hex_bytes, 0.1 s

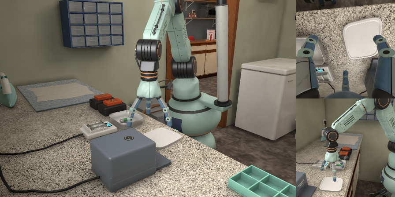R 4 338 820, 0 100 0, 3 0 -100, 142, tips 0 -82 147, 71 41 146, -71 41 146. Camera 399, 0 30 95, 100 0 0

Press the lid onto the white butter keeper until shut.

85D8588108027FF8BB000800800800800800800800800800
